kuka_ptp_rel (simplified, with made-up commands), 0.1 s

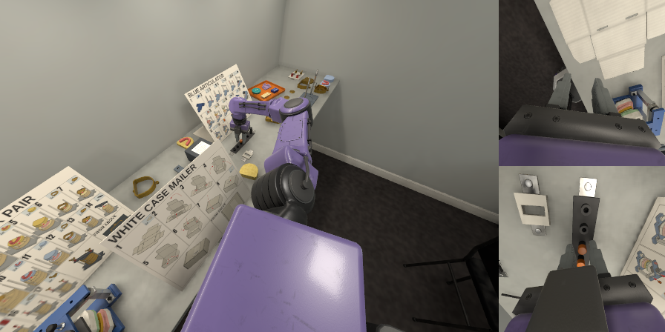R joints 124 92 33 66 -58 -81 -96, 356 -702 33, 0 0 -100, 100 4 0, 27. L joints 79 91 103 120 -52 -112 -68, 401 400 181, 0 0 -100, 72 -69 0, 39. Torso joints 813. Base. Head -70 52. Camera 76 -71 672, 21 -58 -79, -94 -34 0

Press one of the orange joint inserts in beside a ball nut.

; hold
